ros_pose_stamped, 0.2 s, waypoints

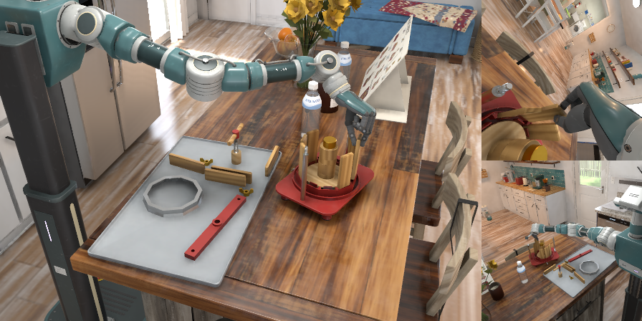R 157 -890 194, -37 -10 -92, 2 -99 10, 0, tips 16 36 125, 17 55 126, 7 45 63, -11 43 56, -22 42 51. Base. Camera -1012 -1026 904, 77 32 -56, 37 -93 -2
pose: {position: {x: 0.1575, y: -0.8896, z: 0.1936}, orientation: {x: 0.981, y: 0.001, z: -0.187, w: 0.053}}
gripper: {position: 0.0000}
thumb: {thumb_x: 0.0159, thumb_y: 0.0356, thumb_z: 0.1245}
index: {index_x: 0.0166, index_y: 0.0553, index_z: 0.1264}
middle: {middle_x: 0.0066, middle_y: 0.0450, middle_z: 0.0628}
ring: {ring_x: -0.0105, ring_y: 0.0425, ring_z: 0.0561}
little: {little_x: -0.0221, little_y: 0.0421, little_z: 0.0513}
base: {forward: 0.0000, left: 0.0000, turn_left: 0.000}

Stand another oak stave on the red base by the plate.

pose: {position: {x: 0.1577, y: -0.8887, z: 0.1935}, orientation: {x: 0.981, y: 0.001, z: -0.187, w: 0.053}}
thumb: {thumb_x: 0.0181, thumb_y: 0.0489, thumb_z: 0.1204}
index: {index_x: 0.0185, index_y: 0.0416, index_z: 0.1215}
middle: {middle_x: 0.0066, middle_y: 0.0451, middle_z: 0.0628}
ring: {ring_x: -0.0107, ring_y: 0.0427, ring_z: 0.0559}
little: {little_x: -0.0214, little_y: 0.0413, little_z: 0.0518}
